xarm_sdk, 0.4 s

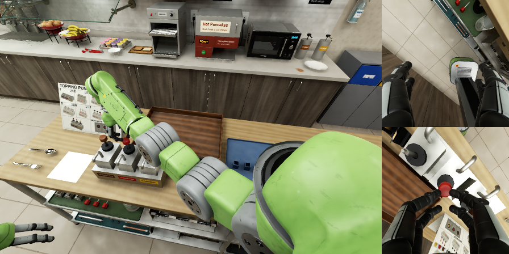R 687 -86 250, 0 0 -100, -3 100 0, 15, tips 19 -15 146, 18 16 146, -18 15 146, -18 -15 146. L 469 319 189, 0 0 -100, 0 -100 0, 126, tips 18 74 147, 18 -74 147, -18 -74 147, -18 74 147. Base. Head -35 45. Camera 102 -46 804, 58 -41 -71, -57 -82 0
right.set_servo_cartesian([686.9, -86.1, 250.2, -179.9, 0.0, -178.4])
right.set_gripper_position(100)
right.move_thumb(18.5, -15.2, 146.3)
right.move_index(18.4, 15.6, 146.1)
right.move_middle(-18.4, 15.2, 146.0)
right.move_ring(-18.4, -15.1, 146.1)
left.set_servo_cartesian([469.5, 318.8, 189.0, -179.9, 0.0, -0.1])
left.set_gripper_position(850)
left.move_thumb(18.4, 74.0, 146.6)
left.move_index(18.4, -74.1, 146.5)
left.move_middle(-18.4, -74.1, 146.5)
left.move_ring(-18.4, 74.1, 146.5)
base.move(0.0, 0.0, 0.0)
head.move(-35.0, 45.0)

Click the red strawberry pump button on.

right.set_servo_cartesian([687.0, -86.1, 241.6, -179.9, 0.0, -178.4])
right.set_gripper_position(84)
right.move_thumb(18.5, -14.2, 146.0)
right.move_index(18.4, 14.7, 147.0)
right.move_middle(-18.4, 14.5, 146.8)
right.move_ring(-18.4, -15.3, 146.9)
left.set_servo_cartesian([469.4, 318.6, 189.1, -179.9, 0.0, -0.1])
base.move(0.0, -0.1, 0.0)
